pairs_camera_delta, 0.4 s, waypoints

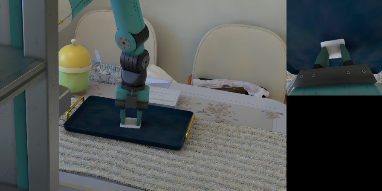R -36 70 1419, -7 92 40, 100 8 -3, 35. Camera 666, 7 -91 -40

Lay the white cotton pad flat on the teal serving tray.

position x=+4 y=-61 z=-28 rotation rx=-0.2 ry=+0.0 rz=+0.1 grip=+1
